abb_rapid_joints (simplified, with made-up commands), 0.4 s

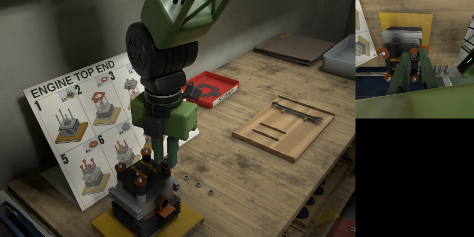R joints -9 11 131 0 38 63, 551 75 172, 0 0 -100, -81 -59 0, 19. Torso joints 559. Base. Camera 66 285 614, 76 -37 -54, -44 -90 -1
MoveAbsJ [-8.6,11.0,131.0,0.1,37.9,62.6], v10, fine, tool0;
g_MoveTo 19.1;
Set_torso [559.0];
Set_base [0.0,0.0,0.0];

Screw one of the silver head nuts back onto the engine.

MoveAbsJ [-8.6,11.0,131.0,0.1,38.0,24.9], v10, fine, tool0;
